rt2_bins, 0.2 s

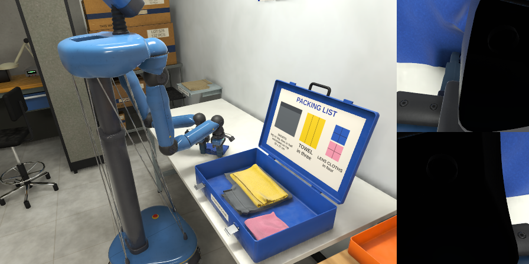R 428 -201 14, 8 5 -100, 84 53 10, 9. L 374 -105 15, 9 5 -99, -84 -53 -10, 12. Base. Camera -427 -1337 850, 48 76 -43, 83 -56 -7

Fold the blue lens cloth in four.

0 130 129 128 128 128 128 240 130 129 128 128 128 128 229 128 128 128
